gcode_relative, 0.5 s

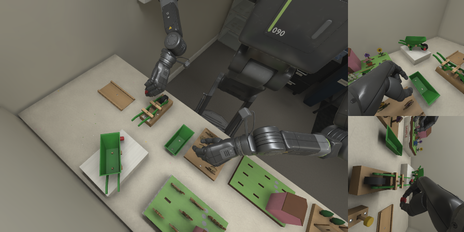R 301 -371 894, 40 -52 -76, 80 60 1, 4, tips 15 32 124, 16 57 125, 7 45 63, -10 42 56, -22 42 51. L 405 -80 910, -23 -51 -83, -91 41 0, 13, tips 15 -27 124, 16 -67 126, 6 -43 75, -10 -40 66, -21 -39 60. Base. Camera 649 -136 1457, -47 -13 -87, -48 87 13

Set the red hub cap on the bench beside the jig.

T1 G91 G1 X-37.0 Y104.0 Z-25.6 A0.0 B-0.2 C16.1 S0.0
T2 G91 G1 X-0.3 Y0.0 Z0.1
